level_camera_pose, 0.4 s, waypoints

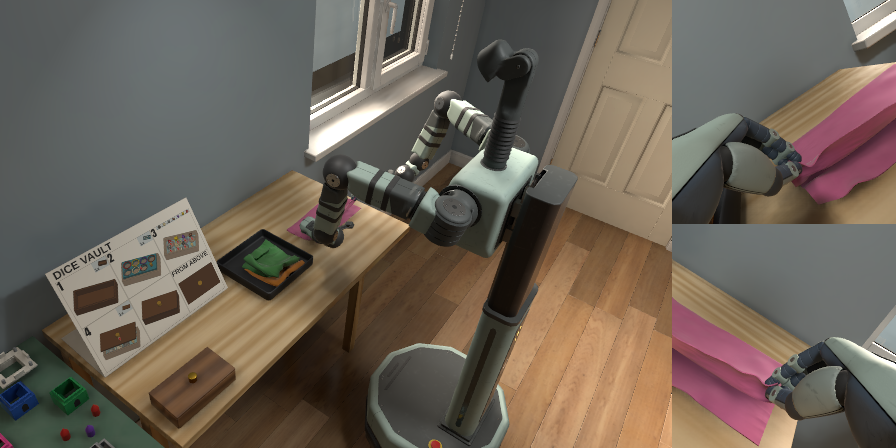R 157 1152 1627, -48 86 -19, -80 -33 51, 0, tips 14 36 103, 19 43 105, 4 41 104, -8 36 47. L 7 1154 1415, 0 87 50, 72 35 -60, 0, tips 14 -37 102, 19 -45 105, 6 -44 104, -9 -36 47. Base. Camera 1194, 5 62 79, 100 -8 0
R539788657452586481420467551000t500500500i500500500m500500500r500500500 L502788604500587550572535440000t500500500i500500500m500500500r500500500 B500500500

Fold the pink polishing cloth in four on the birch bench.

R540788656452586481421467551000t500511495i498493497m500497498r500499501 L502789603500586550572535441000t501490496i499505498m500506497
